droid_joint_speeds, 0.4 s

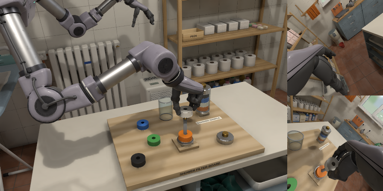R joints 6 23 107 30 -75 -8, 507 -352 170, 0 0 -100, 97 26 0, 41, tips 15 17 124, 23 74 125, 5 72 125, -12 43 55, -28 40 50. L joints 29 27 96 26 -87 3, 592 425 295, 0 0 -100, -100 0 0, 96, tips 15 12 123, 26 -105 124, 5 -106 125, -16 -106 122, -40 -102 103. Torso joints 793. Base. Camera 212 -986 593, 21 86 -47, 96 -28 -8

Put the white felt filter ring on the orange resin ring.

[-0.01, 0.00, -0.03, 0.01, 0.04, -0.01, 0.73, 0.000, 0.000, 0.000, 0.000, 0.000, 0.000, 0.000, 0.000, 0.000, 0.000, 0.000, 0.000, 0.000, 0.000, 0.000, 0.00, 0.00, 0.00, 0.00, 0.00, 0.00, 0.00, 0.000, 0.000, 0.000, 0.000, 0.000, 0.000, 0.000, 0.000, 0.000, 0.000, 0.000, 0.000, 0.000, 0.000, 0.000, 0.000, 0.000, 0.000, 0.000]
